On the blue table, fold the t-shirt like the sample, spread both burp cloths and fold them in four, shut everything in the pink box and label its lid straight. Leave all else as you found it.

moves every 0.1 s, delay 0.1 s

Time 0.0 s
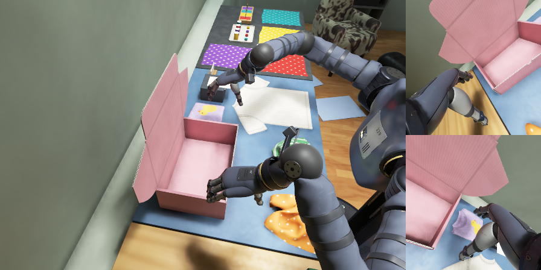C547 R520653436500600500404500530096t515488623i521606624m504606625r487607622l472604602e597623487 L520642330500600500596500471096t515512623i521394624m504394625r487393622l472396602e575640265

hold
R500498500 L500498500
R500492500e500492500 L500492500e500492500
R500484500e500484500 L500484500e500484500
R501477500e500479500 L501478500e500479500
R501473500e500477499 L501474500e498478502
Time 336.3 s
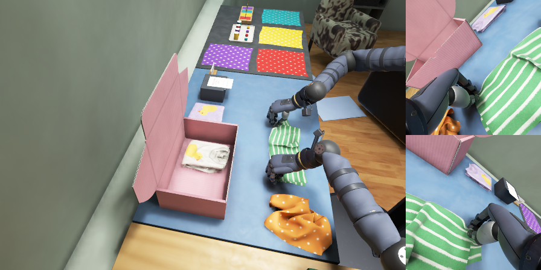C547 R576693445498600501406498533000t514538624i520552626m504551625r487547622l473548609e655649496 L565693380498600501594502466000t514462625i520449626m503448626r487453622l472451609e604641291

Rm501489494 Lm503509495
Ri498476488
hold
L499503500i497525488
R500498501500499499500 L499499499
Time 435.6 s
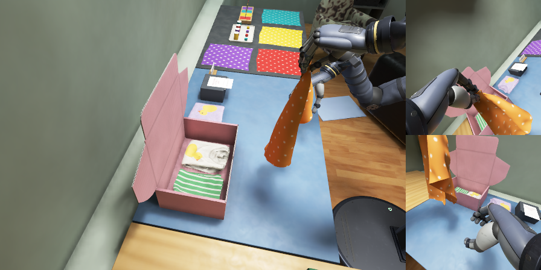C547 R590650420491583445400492505046t515517624i521577626m504578626r487578622l473580609e674669458 L563583384470593522575537445000t517462625i522448626m506448627r487453621l473451609e627584296

R491501492482501499500e506505501
R490501492482501500500e505506497
R490500491481501500500e504506495
R489500489482501500500e504504497
R488501489482501500500e504503498
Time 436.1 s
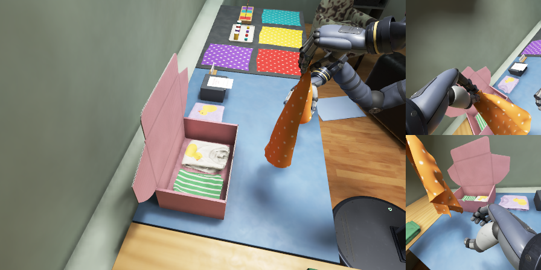C547 R585650415491560421400496509046t515517624i521577626m504578626r487578622l473580609e676672455 L562583384470593522575537445000t517462625i522448626m506448627r487453621l473451609e627585296

R487501488482501500500e503503498
R486501487482501500500e502503497
R487501488483501500500e501502496
R493501493489501500500e501502497
R498500498
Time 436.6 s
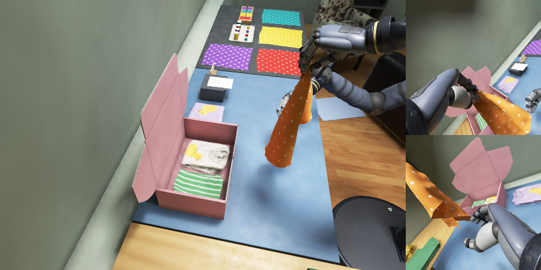C547 R577649408490532406401500510046t515517624i521577626m504578626r487578622l473580609e677673454 L562583384470593522575537445000t517462625i522448626m506448627r487453621l473451609e627585296

hold
hold
hold
hold
hold
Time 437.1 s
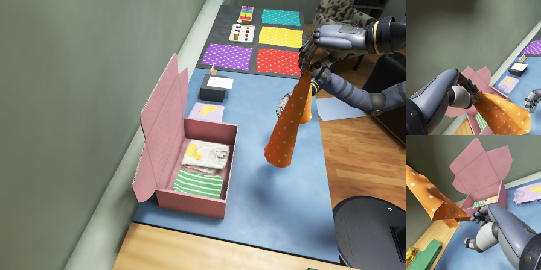C547 R577649408489531405401499511046t515517624i521577626m504578626r487578622l473580609e678673454 L562583384470593522575537445000t517462625i522448626m506448627r487453621l473451609e627585296

hold
hold
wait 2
R502501497499504500500t500505500i500494500m500494500r500495500l500496500e507504503
R505503495497508500500e515508505
R506503493496510501500t500505500i500494500m500494500r500494500l500496500e517511501
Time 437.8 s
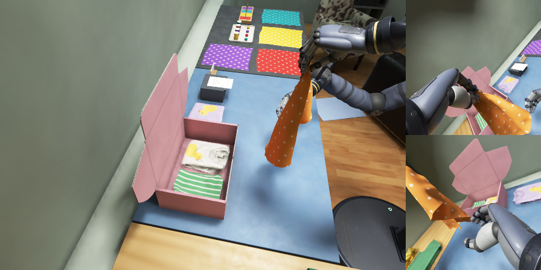C547 R577649407487530406401500513043t515518624i521576626m504576626r487577622l473579609e679674454 L562583384470593522575537445000t517462625i522448626m506448627r487453621l473451609e627585296

R504502493496511501500t500501500i500498500m500499500r500495500l500495500e515510498
R502503491497511501500t501510498i500494499m500497499e513508498
R502503491497510501500t500503500i500499500l500498500e512507498
R501503491496510501500t501507499i500495499m500496499l500499500e510507495
R500502490496510501500t500497501i500502500m499500500e509508490
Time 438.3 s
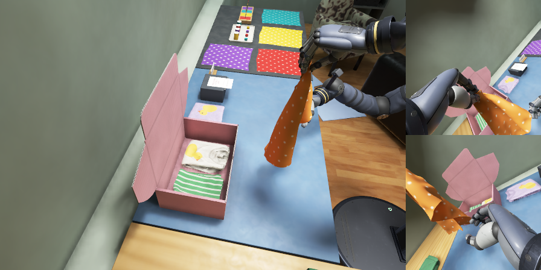C547 R579651403468524408405500532027t515527624i521568625m504570625r487570622l473572609e686679454 L562583384470593522575537445000t517462625i522448626m506448627r487453621l473451609e627585296

R500502489497510501500e508508485
R499503489497510501500e507508482
R498502489497508501500e504507482
R496502488498506501500e501505484
R494501488499505501500e497502487
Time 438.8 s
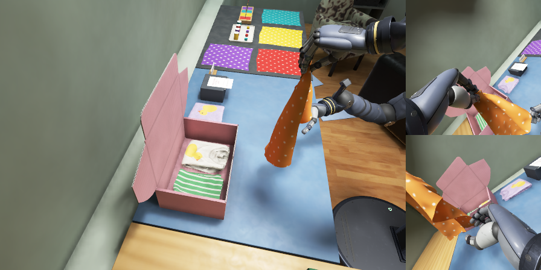C547 R578652398452518414413500549030t515524625i521570625m503569625r487570622l472572609e690683446 L562583384470593522575537445000t517462625i522448626m506448627r487453621l473451609e627585296

R492502487499504500500e495500489
R490502486499504501500e493498489
R489501485499504501500e492497488
R488502484499504500500e491497486
R488501485499504500500e491497486
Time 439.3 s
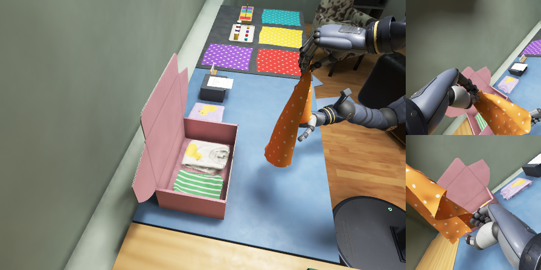C547 R573653390445515418417500556030t515524625i521570625m503569625r487570622l472572609e687683440 L563583384470593522575537445000t517462625i522448626m506448627r487453621l473451609e627584296

R492500491e494498491
Re498500497
hold
R501500500
hold
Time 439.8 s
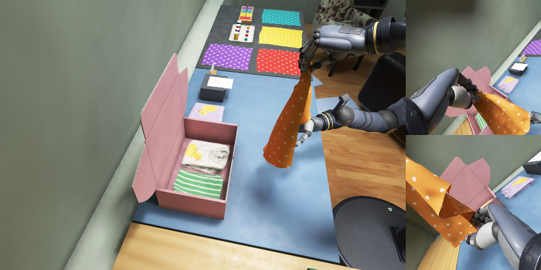C547 R569653386442514420419501559030t515524625i521570625m503569625r487570622l472572609e685682436 L562583384470593522575537445000t517462625i522448626m506448627r487453621l473451609e627585296

hold
R500500500
hold
hold
hold
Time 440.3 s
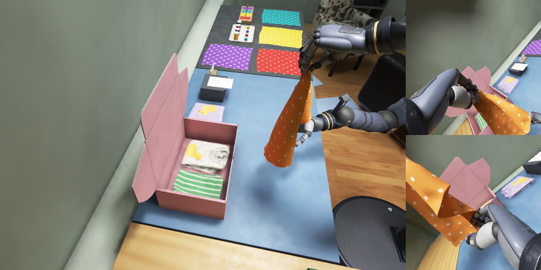C547 R569653386442514420419501559030t515524625i521570625m503569625r487570622l472572609e685682436 L562583384470593522575537445000t517462625i522448626m506448627r487453621l473451609e627585296

hold
hold
hold
hold
hold
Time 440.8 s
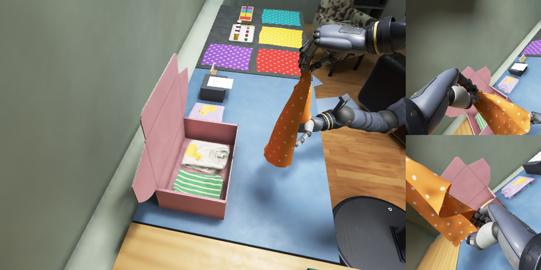C547 R569653386442514420419501559030t515524625i521570625m503569625r487570622l472572609e685682436 L562583384470593522575537445000t517462625i522448626m506448627r487453621l473451609e627585296

hold
hold
hold
hold
hold
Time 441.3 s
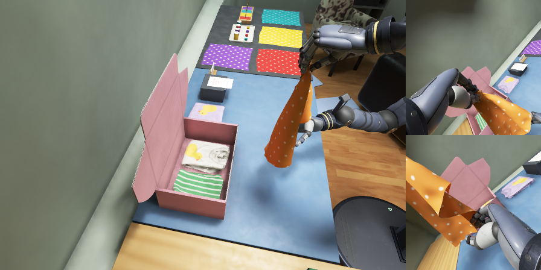C547 R569653386442514420419501559030t515524625i521570625m503569625r487570622l472572609e685682436 L562583384470593522575537445000t517462625i522448626m506448627r487453621l473451609e627585296

hold
hold
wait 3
Rt500506500i500496500m501495500r500494500l500495500
hold
Rt500506500i500496500m500495500r500494500l500495500
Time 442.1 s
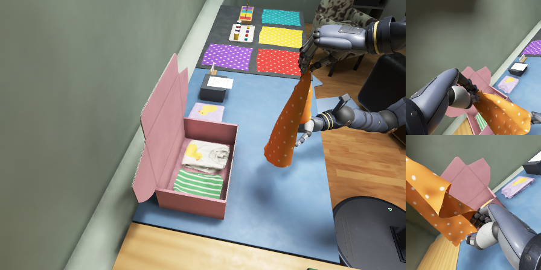C547 R569653386442514420419501559028t515525625i521569625m504568625r487568622l472571609e685682436 L562583384470593522575537445000t517462625i522448626m506448627r487453621l473451609e627585296

Rt500505500i500496500m500495500r500494500l500494500
Rt500505500i500496500m500495500r500494500l500494500
Rt500505500i500495500m500495500r500494500l500494500
Rt500505500i500495500m500495500r500494499l500494500
Rt500505500i500495500m500495500r500494499l500494500
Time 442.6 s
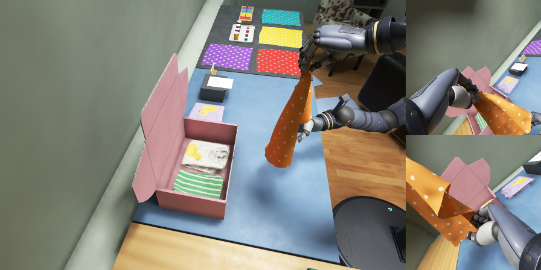C547 R569653386442514420419501559011t515534625i521562625m504560625r487558622l472561610e685682436 L562583384470593522575537445000t517462625i522448626m506448627r487453621l473451609e627585296

Rt500505500i500495500m500495500r500495500l500494500
Rt500505500i500495500m500495500
Rt499506500i500495500m500495500r500496500l501495500
Rt499506500i500495500m500495500r500495500l501495500
Rt500507499i500493499m500494500
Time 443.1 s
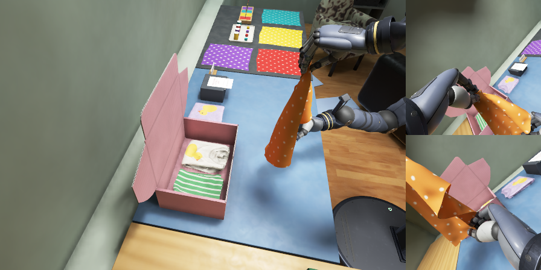C547 R569653386442514420419501559000t515540625i521555626m504553626r487551622l472553610e685682436 L562583384470593522575537445000t517462625i522448626m506448627r487453621l473451609e627585296

Rt500505499i500492498m500494499
Rt501520494i499490497m500495497
Rt503535485i498483492m501491494
Rt506547475i497476488m502488492
hold
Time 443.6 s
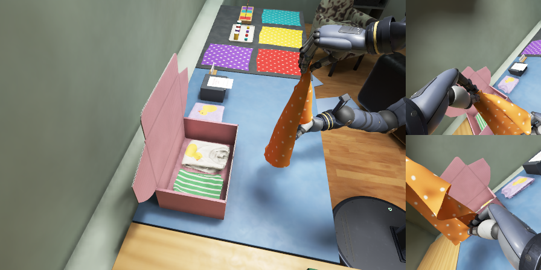C547 R569653386442514420419501559000t514541626i521553626m503551626r487547622l473549610e685682436 L562583384470593522575537445000t517462625i522448626m506448627r487453621l473451609e627585296

Ri497476488m503488493
hold
hold
hold
R504497514503498499500e497494527 L500500497501500499500
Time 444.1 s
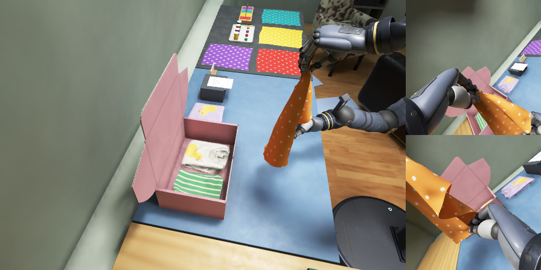C547 R569653386442514420419501558000t514545625i522553626m501550626r487547622l473549610e685682436 L562583384470593522575537445000t517462625i522448626m506448627r487453621l473451609e627585296

R507493528506496497500e496489549 L500502494502500497500
R509491534506495497500e496485553 L500504494502500496500
R509491533506495497500 L501505495502500496500
R508490531507495496500 L501505493502500496500
R508488529507494496500 L501506493502500496500e502501493
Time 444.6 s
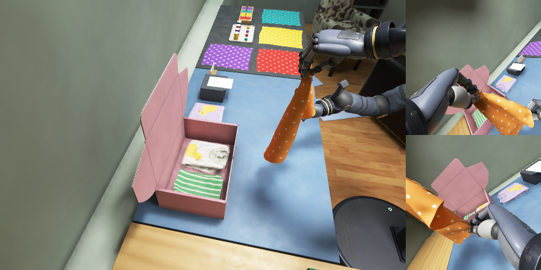C547 R573650399448524418415499553000t514546625i522553626m501550626r487547622l473549610e683676457 L563585382474593525577535447000t516462625i522448626m506448627r487453621l473451609e627586294

R508488528506494497500 L502508494502500496500
R508489528506495497500 L502508496502500496500
R508488527508495496500 L502509496502500495500
R507487526510494495500 L502510496501499495500
R507486525512494495500 L503511497501498495500
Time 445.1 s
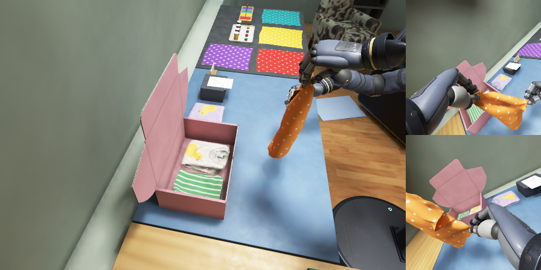C547 R577645415458538417411499545000t514546625i522553626m501550626r487547622l473549610e684664477 L564589379482594529580531448000t516462625i522448626m506448627r487453621l473451609e628588290

R507485526513494495500 L504512497502498494500
R508484525513494495500 L505514497502498494500
R507484523513494495500 L505515497501498494500
R506484521513494495500 L505516497501498494500
R505484520513494495500 L505516497501498494500
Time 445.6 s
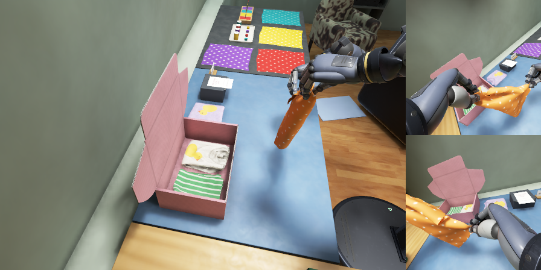C547 R582638428471560425406498534000t514548624i522554627m501551626r487547622l473549610e682648489 L566596377491595531584524452000t516463625i522448626m506448627r487453621l473451609e628592288

R505484516514494495500 L504516498501498494500
R504484513514495495500 L504516498501497495500
R504485511514495496500 L505516498501497495500
R504485510514495497500t506538478 L505516498501497496500
R503485509514495497500 L505516499500497496500
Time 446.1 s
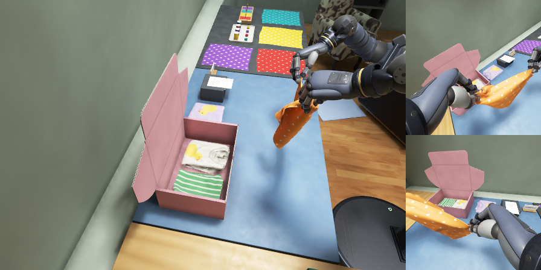C547 R585630438484579440403499524000t515548624i522555627m501551626r487547622l473549610e677635492 L569605376499595533589516456000t516463625i522448626m506448627r487453621l473451609e628596285

R502485508514496497500 L505516499500497496500e502503495
R502486507514496497500 L505517499501497496500
R502486505515495498500 L505517499501497497500
R502485503515495498500 L505518499500498496500
R501487502513496497500 L504517499500498496500
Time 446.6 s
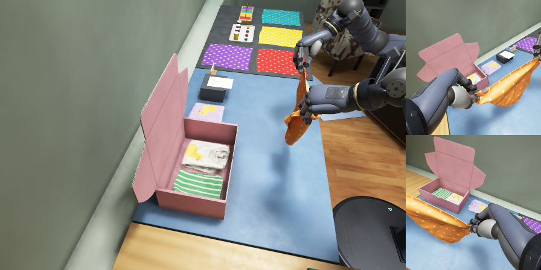C547 R586623442493592463401499515000t515548624i522556627m501550626r487547622l473549610e671624491 L572614376504594534592510462000t516463625i522448626m506448627r487453621l473451609e629599283

R500492502508498498500 L503511499
hold
hold
R501499502500500500500
hold
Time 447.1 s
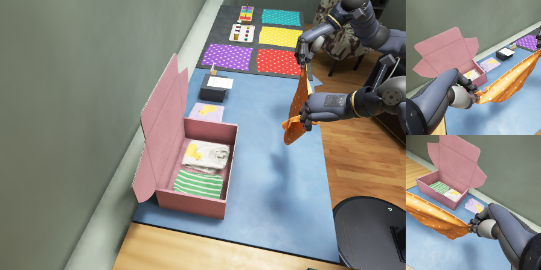C547 R587619443497597474401500511000t515548624i522556627m501550626r487547622l473549610e668619489 L574619376506594535593507463000t516463625i522448626m506448627r487453621l473451609e629601282

R500500500
hold
hold
hold
hold
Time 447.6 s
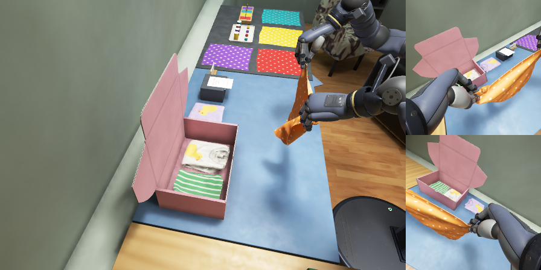C547 R587619443497597475401500511000t515548624i522556627m502550625r487547622l473549610e668619489 L574619376506594535593507463000t516463625i522448626m506448627r487453621l473451609e629601282

hold
hold
R497490498502499502500 L497507497505499497500
R494480495504499504500 L495514495511497495500
R493476491504499505500e493483495 L494517494514497494500
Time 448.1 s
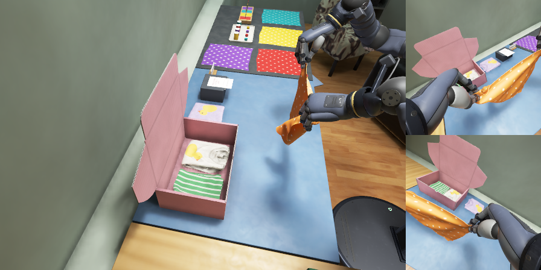C547 R587618443496597476401499510000t515548624i522556627m502549625r487547622l473549610e667618489 L573620377508592537593507464000t516463625i522448626m506448627r487453621l473451609e629602281

R493476489504498505500e492484493 L494516494514498494500
R493476488504498505500e489484490 L495516497514498494500
R493478488505499505500 L495516498514497494500e507518489
R494479487505499504500 L495517499514497494500
R494478484504498504500 L495515498514498495500
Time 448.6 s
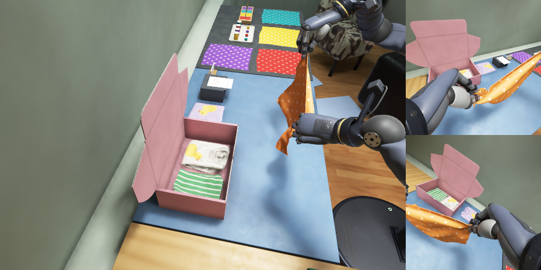C547 R582605438488598484401489507000t515548624i522556627m502549625r487547622l473549610e662610484 L571629376515578560595504470000t516463625i522448626m506448627r487453621l473451609e632613275

R493480482504499504500 L497517499514498495500
R493480482504500504500 L497516501514497495500
R493481480505500504500 L497516504514497495500
R492481478505500504500 L497516505514498496500
R491481475504499504500 L498516506515498496500
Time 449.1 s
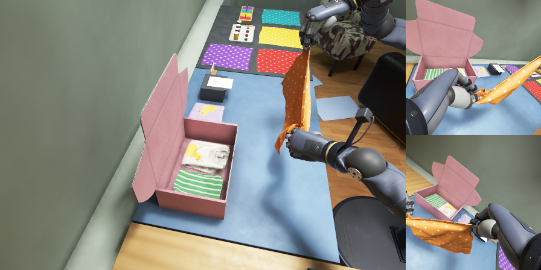C547 R578594428482598492402482504000t515548624i522556627m502549625r487547622l473549610e656601476 L569636377518558579597502476000t516463625i522448626m506448627r487453621l473451609e636623272

R491482474504499504500m503490495 L499516507515497495500
R492483472504500504500 L499516509514497495500
R493484473504500504500 L499515509513498496500
R496490483503500503500 L499510506508499497500
R498496495
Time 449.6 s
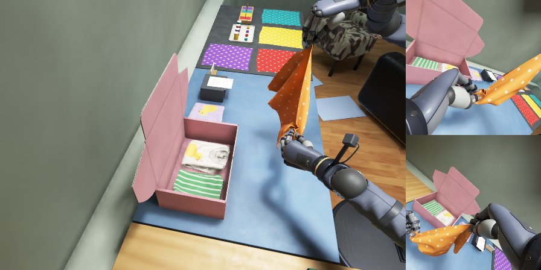C547 R574585414475597500403475502000t515547624i522556627m502548625r487547622l473549610e650593464 L568643382518534592598500481000t516462625i522448626m506448627r487453621l473451609e638636274

hold
hold
L501501500500500501500
Lt504464482i497520491m499512493r500498501l499498501
Lt501485493i499501499m498497498r499487502l497489502
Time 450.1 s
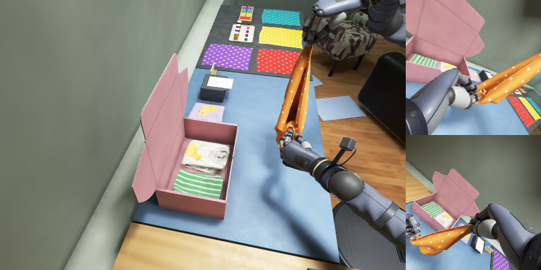C547 R573584413474597501403474502000t515547624i522556627m502548625r487547622l473549610e650592462 L568644382518531593598500481000t516462625i522448626m506448627r487453621l473451609e638637275

Lt499510499i499483500m498479501r499478501l498477501
Lt499521500i499478499m498478499r500479500l501474499
Lt498526501i499479498m499483498r502488499l502483498
Lt499515500i500489499m500492498r501490499l502492499
Lt500504500l501497499
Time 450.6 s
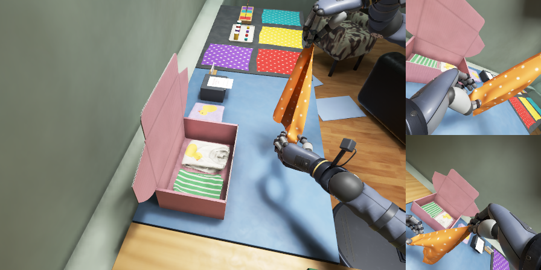C547 R573584413474597501403474502000t515547624i522556627m502548625r487547622l473549610e650592463 L568645382518531593598500481037t515479624i521427625m504427626r487429622l472424610e638638275

Lm500499500r500496500
Li500501500
hold
hold
hold
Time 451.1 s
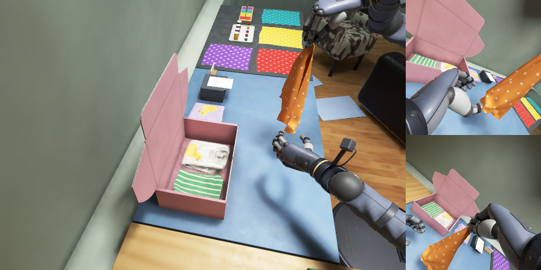C547 R573584413474597501403474502000t515547624i522556627m502548625r487547622l473549610e650592463 L568645382518531593598500481044t515483624i521424625m504424625r488423622l473421609e638638275

hold
hold
hold
hold
hold
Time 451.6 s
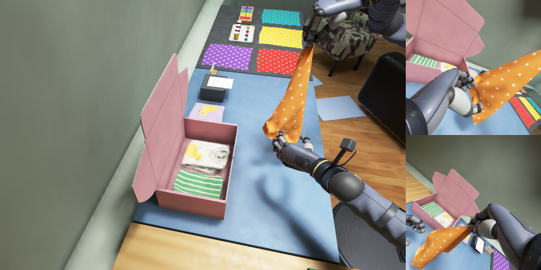C547 R573584413474597501403474502000t515547624i522556627m502548625r487547622l473549610e650592463 L568645382518531593598500481044t515483624i521424625m504424625r488423622l473421609e638638275

L501505490501499499500
L502511481503498499500
L502514476504498499500
L503514476503498500500
L502514477503498500500
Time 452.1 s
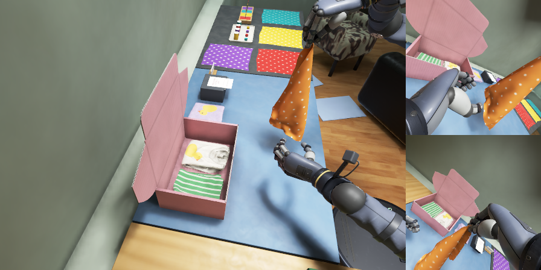C547 R573584413474597501403474502000t515547624i522556627m502548625r487547622l473549610e650592463 L568648375516528595599500483044t515483624i521424625m504424625r488423622l473421609e643641271

L502513479503498499500
L501508487
L501502495501499500500
hold
hold
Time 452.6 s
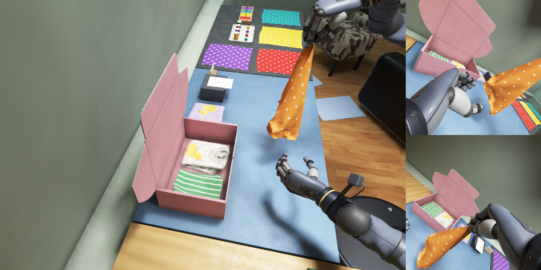C547 R573584413474597501403474502000t515547624i522556627m502548625r487547622l473549610e650592463 L569653367513524596599500486044t515483624i521424625m504424625r488423622l473421609e649646267

L500500501
hold
hold
hold
hold
